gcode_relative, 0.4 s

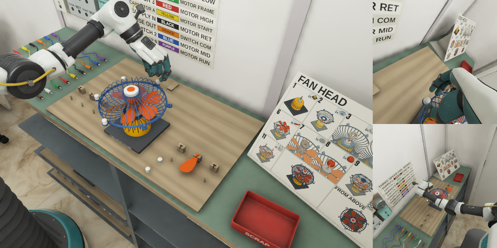R 615 -396 173, 0 0 -100, 17 -99 0, 25, tips 15 26 124, 24 67 125, 6 67 125, -10 40 66, -21 39 60. Base. Camera 18 -861 731, 60 35 -72, 52 -85 1

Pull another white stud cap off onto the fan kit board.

G91 G1 X-0.3 Y0.3 Z-19.5 A0.0 B0.0 C0.0 S8.3
M100 (thumb) 1.5 14.6 -3.5
M100 (index) -1.7 -7.9 -1.5
M100 (middle) 0.0 -7.8 -2.5
M100 (ring) 0.0 0.1 -2.7
M100 (little) -0.1 0.0 -2.9
